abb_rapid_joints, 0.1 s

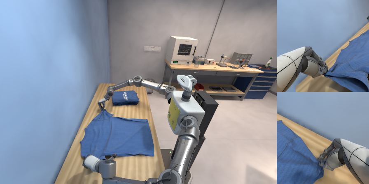R joints 78 57 -97 54 -72 36 -163, 801 -343 43, -8 15 -99, 99 -8 -9, 0, tips 18 47 134, 26 58 137, 3 49 134, -11 49 130. L joints 60 72 -78 81 -40 11 137, 753 317 105, 30 -28 -91, -85 35 -39, 0, tips 19 -50 133, 26 -55 136, 6 -48 133, -11 -52 132. Torso joints 658. Base. Camera 518 813 963, -8 -86 -50, -100 6 7
T_ROB_R: MoveAbsJ [78.2,56.6,-97.1,53.5,-71.8,36.2,-163.4], vmax, fine, tool0;
T_ROB_R: g_MoveTo 0.0;
T_ROB_R: Set_thumb [17.9,46.9,134.0];
T_ROB_R: Set_index [26.5,57.7,136.8];
T_ROB_R: Set_middle [3.2,48.6,133.7];
T_ROB_R: Set_ring [-11.3,49.3,130.3];
T_ROB_L: MoveAbsJ [59.9,72.2,-78.4,81.2,-40.4,10.5,136.7], vmax, fine, tool0;
T_ROB_L: g_MoveTo 0.0;
T_ROB_L: Set_thumb [18.6,-50.3,133.2];
T_ROB_L: Set_index [26.4,-55.3,136.1];
T_ROB_L: Set_middle [6.4,-48.1,133.3];
T_ROB_L: Set_ring [-11.3,-51.6,131.6];
Set_torso [657.9];
Set_base [0.0,0.0,0.0];

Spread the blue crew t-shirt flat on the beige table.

T_ROB_R: MoveAbsJ [78.2,56.7,-97.1,53.6,-71.8,36.2,-163.5], vmax, fine, tool0;
T_ROB_R: Set_thumb [21.7,77.5,118.4];
T_ROB_R: Set_index [19.9,34.4,126.4];
T_ROB_R: Set_middle [5.1,41.6,129.6];
T_ROB_R: Set_ring [-11.2,51.5,130.8];
T_ROB_L: MoveAbsJ [56.6,69.9,-73.0,74.4,-37.5,19.9,129.3], vmax, fine, tool0;
T_ROB_L: Set_thumb [21.5,-77.9,118.3];
T_ROB_L: Set_index [19.8,-34.0,125.9];
T_ROB_L: Set_middle [5.8,-41.0,129.4];
T_ROB_L: Set_ring [-11.3,-51.8,131.7];
Set_base [-0.1,0.0,0.0];
